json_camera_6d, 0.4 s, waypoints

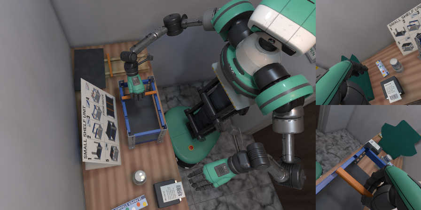R -97 -56 1112, -8 42 90, 38 85 -36, 11, tips 15 35 124, 21 61 125, 4 59 125, -12 57 122, -28 58 110. L 174 248 783, -10 40 91, 93 -29 24, 96, tips 15 12 123, 21 -106 124, 4 -106 125, -13 -107 122, -28 -104 102. Base. Camera 1228, 10 -40 -91
{"right": {"position": [-0.097, -0.056, 1.112], "rotation": [0.922, -0.312, 0.229, 0.378, 0.853, -0.360], "gripper": 0.011, "thumb": [0.015, 0.035, 0.124], "index": [0.021, 0.061, 0.125], "middle": [0.004, 0.059, 0.125], "ring": [-0.012, 0.057, 0.122], "little": [-0.028, 0.058, 0.110]}, "left": {"position": [0.174, 0.248, 0.783], "rotation": [-0.363, -0.867, 0.341, 0.926, -0.295, 0.237], "gripper": 0.096, "thumb": [0.015, 0.012, 0.123], "index": [0.021, -0.106, 0.124], "middle": [0.004, -0.106, 0.125], "ring": [-0.013, -0.107, 0.122], "little": [-0.028, -0.104, 0.102]}, "base": [0.000, 0.000, 0.000]}

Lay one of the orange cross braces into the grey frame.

{"right": {"position": [-0.098, -0.052, 1.124], "rotation": [0.922, -0.313, 0.229, 0.379, 0.853, -0.359], "gripper": 0.000, "thumb": [0.014, 0.051, 0.118], "index": [0.020, 0.052, 0.122], "middle": [0.004, 0.055, 0.123], "ring": [-0.012, 0.055, 0.121], "little": [-0.028, 0.058, 0.110]}, "left": {"position": [0.174, 0.247, 0.783], "rotation": [-0.363, -0.867, 0.341, 0.926, -0.295, 0.237], "gripper": 0.096, "thumb": [0.015, 0.012, 0.123], "index": [0.021, -0.106, 0.124], "middle": [0.004, -0.106, 0.125], "ring": [-0.013, -0.107, 0.122], "little": [-0.028, -0.104, 0.102]}, "base": [0.000, 0.000, 0.000]}
